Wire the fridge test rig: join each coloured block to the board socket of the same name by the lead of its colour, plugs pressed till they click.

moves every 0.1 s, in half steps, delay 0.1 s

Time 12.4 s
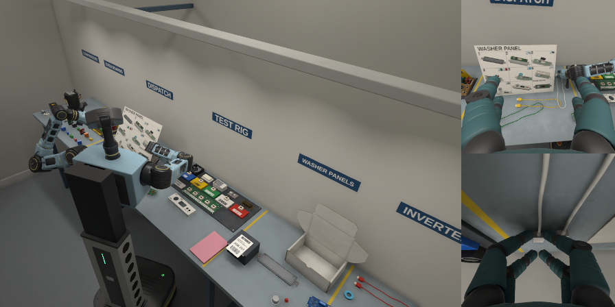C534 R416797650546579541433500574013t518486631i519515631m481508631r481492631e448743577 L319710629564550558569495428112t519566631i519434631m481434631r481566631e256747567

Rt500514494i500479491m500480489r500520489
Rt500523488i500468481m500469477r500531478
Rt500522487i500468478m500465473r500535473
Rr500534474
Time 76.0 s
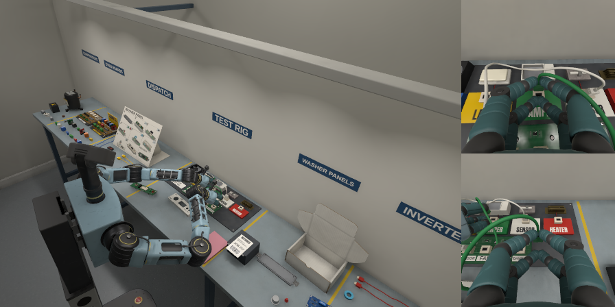C534 R497771537550567555574500433000t519492631i519508632m481505631r481496631e479742430 L486784583555564553571498429001t519509631i519492630m481495632r481505632e379753560

hold
hold
hold
hold
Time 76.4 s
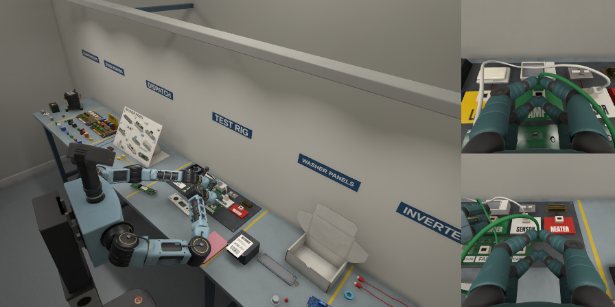C534 R497772537550567555574500433000t519492631i519508632m481505631r481496631e478743431 L487785583555564553571498429001t519509631i519492630m481495632r481505632e380753560

hold
L499496498
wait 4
L497502495
L496506493502498499500
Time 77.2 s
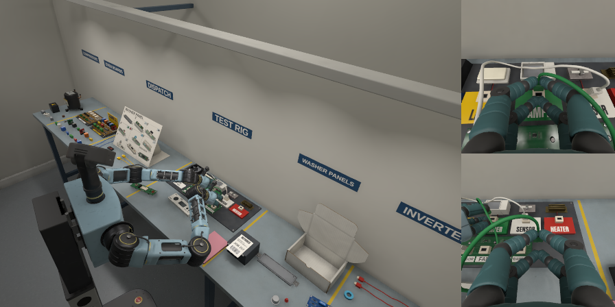C534 R497772537550567555574500433000t519492631i519508632m481505631r481496631e478743431 L487785583555564553571498429001t519509631i519492630m481495632r481505632e380753560

L496510491
L496512491504498498500
L496514493
L497514495502498499500
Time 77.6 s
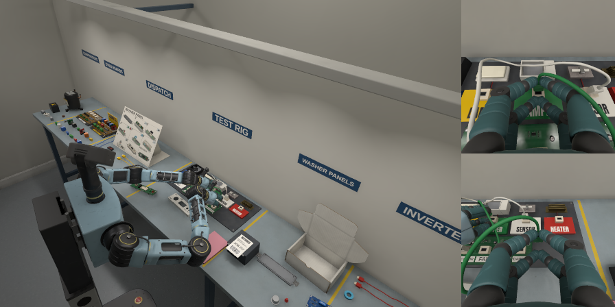C534 R497772537550567555574500433000t519492631i519508632m481505631r481496631e478743431 L486786583555564554571498430001t519509631i519492630m481495632r481505632e380754559

L496512497
L497512499
L497512499
L499512498
